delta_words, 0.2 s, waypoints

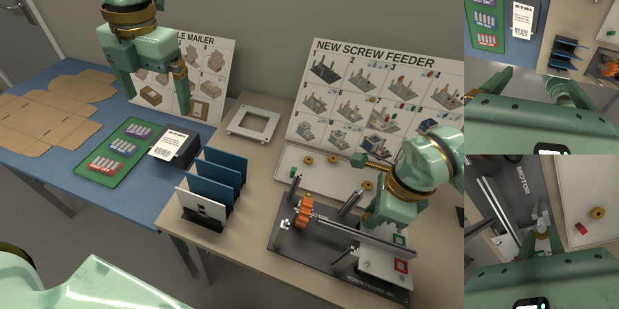R 305 466 215, 0 100 0, 45 0 90, 26. L -138 249 344, 0 100 0, 92 0 -39, 110. Base. Camera 1383, 0 76 65, 100 0 0

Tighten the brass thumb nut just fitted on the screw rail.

R up 2 open 15 L right 0 B500500500
